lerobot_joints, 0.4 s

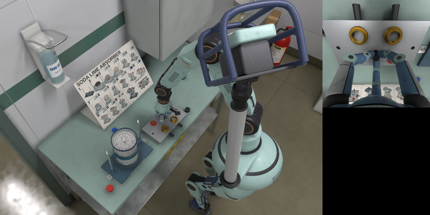R joints -15 19 127 -5 25 -41, 349 98 53, 0 0 -100, 50 87 1, 11, tips 0 -13 145, 11 6 146, -12 7 146. Torso joints 247. Base. Camera -167 767 1283, 37 -47 -80, -78 -62 0
{"j1.pos": -14.6, "j2.pos": 19.5, "j3.pos": 126.6, "j4.pos": -5.1, "j5.pos": 24.8, "j6.pos": -41.1, "grip.pos": 7, "thumb_x.pos": 0.0, "thumb_y.pos": -13.3, "thumb_z.pos": 145.3, "index_x.pos": 10.7, "index_y.pos": 6.2, "index_z.pos": 145.8, "middle_x.pos": -12.3, "middle_y.pos": 7.4, "middle_z.pos": 146.1, "t1.pos": 247.3, "forward.pos": 0.0, "left.pos": 0.0, "turn_left.pos": 0.0}

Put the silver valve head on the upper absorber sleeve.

{"j1.pos": -15.8, "j2.pos": 11.2, "j3.pos": 126.6, "j4.pos": -4.1, "j5.pos": 33.3, "j6.pos": -41.1, "grip.pos": 23, "thumb_x.pos": 0.0, "thumb_y.pos": 15.2, "thumb_z.pos": 124.8, "index_x.pos": -25.3, "index_y.pos": -13.9, "index_z.pos": 111.2, "middle_x.pos": 24.3, "middle_y.pos": -15.4, "middle_z.pos": 110.7, "t1.pos": 247.5, "forward.pos": 0.1, "left.pos": -0.1, "turn_left.pos": 0.0}
